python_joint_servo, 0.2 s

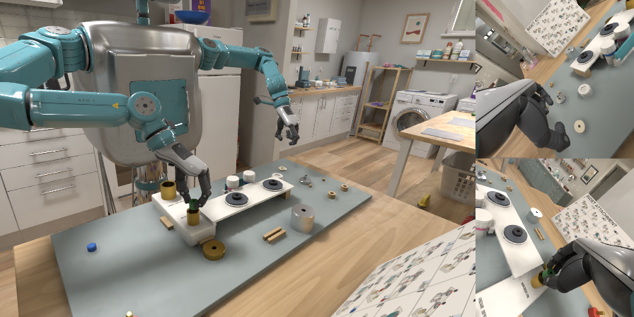R joints 76 47 -89 118 38 -63 62, 474 -135 112, 3 1 -100, 94 34 4, 14, tips 16 33 125, 24 62 125, 7 62 126. L joints 60 89 -76 129 52 -42 40, 397 341 121, 1 -1 -100, -96 26 -1, 26, tips 16 -19 106, 16 -75 108, 6 -44 74. Torso joints 371. Base. Camera 898 -439 436, -63 67 -39, 71 70 5
right.servo_j([1.319, 0.822, -1.555, 2.067, 0.668, -1.096, 1.086])
right.gripper.move(0.014)
right.move_thumb(0.016, 0.033, 0.125)
right.move_index(0.024, 0.062, 0.125)
right.move_middle(0.007, 0.062, 0.126)
left.servo_j([1.047, 1.549, -1.331, 2.249, 0.906, -0.737, 0.700])
left.gripper.move(0.026)
left.move_thumb(0.016, -0.019, 0.106)
left.move_index(0.016, -0.075, 0.108)
left.move_middle(0.006, -0.044, 0.074)
torso.move(0.371)
base.move(0.000, 0.000, 0.000)

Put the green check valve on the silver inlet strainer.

right.servo_j([1.312, 0.827, -1.557, 2.070, 0.660, -1.093, 1.088])
right.gripper.move(0.001)
right.move_thumb(0.017, 0.044, 0.121)
right.move_index(0.023, 0.056, 0.124)
right.move_middle(0.006, 0.057, 0.123)
left.move_middle(0.006, -0.044, 0.073)
